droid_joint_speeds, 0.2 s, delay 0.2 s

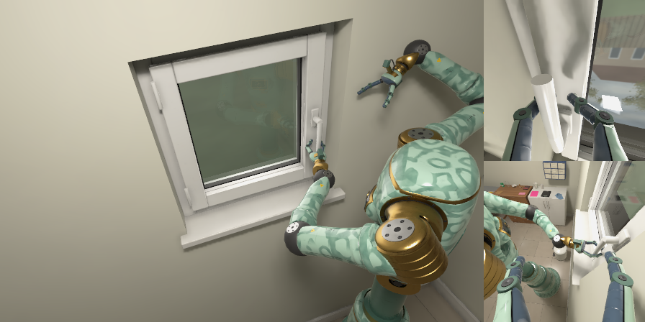R joints 83 129 -42 124 -23 80 -132, 163 -287 1600, 51 63 -59, 80 -60 5, 83, tips 0 -50 96, 0 49 97. L joints 56 -6 -89 89 -54 -33 9, 330 -290 1410, 46 -86 22, 86 49 12, 11, tips 0 8 96, 0 -14 98. Torso joints 756. Camera 93 568 1993, 44 -68 -59, -88 -47 -11

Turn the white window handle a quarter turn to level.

[-0.02, -0.01, 0.03, 0.03, 0.00, -0.03, 0.03, 0.00, 0.000, 0.000, 0.000, 0.000, 0.000, 0.000, 0.48, 0.21, -0.22, 0.15, 0.41, -0.01, -0.48, 0.87, 0.000, 0.000, 0.000, 0.000, 0.026, -0.011, 0.000]
